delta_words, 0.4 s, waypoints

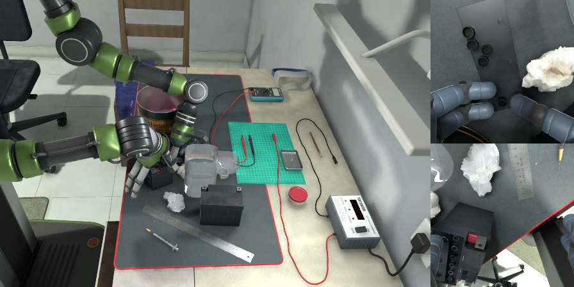R -121 763 692, -12 98 13, -59 4 -81, 126, tips 0 -76 145, 12 74 147, -12 74 146. L -45 856 853, 0 100 0, -48 0 -88, 14, tips 0 16 129, 12 -15 131, -12 -15 131. Base. Camera 862, 5 67 74, 100 -7 0

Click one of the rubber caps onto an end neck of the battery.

R left 3 down 1 near 1 tipaway 0t500503501i500499500m500500500 L open 1t500500500i500500500m500499500 B501500499
